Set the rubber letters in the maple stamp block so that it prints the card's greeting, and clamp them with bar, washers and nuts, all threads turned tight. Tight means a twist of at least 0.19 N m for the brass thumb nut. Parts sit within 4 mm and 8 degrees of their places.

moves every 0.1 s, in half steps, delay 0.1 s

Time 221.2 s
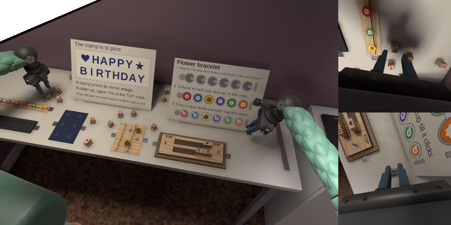C551 R585716399459590512527499596017e629661267 L352721461500600500536500593036e267659367

R366496477499486503500e498498530
R370498477499490503500
R370496477500492500500
R376496475500494500500
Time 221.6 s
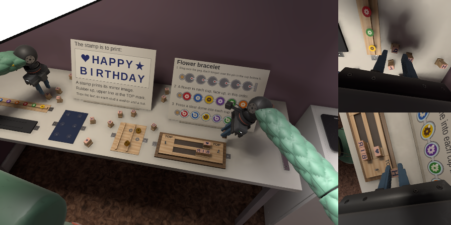C551 R560716395458590509520500598017e628661271 L352721461500600500536500593036e267659367

R389496477
R419502476501498502500e496498531
R448506479
R474520486
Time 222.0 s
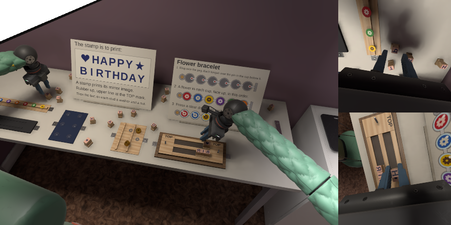C551 R542717390457590508518500598017e628661275 L352721461500600500536500593036e267659367

R491536493
R499536496
R501524497
R502510499
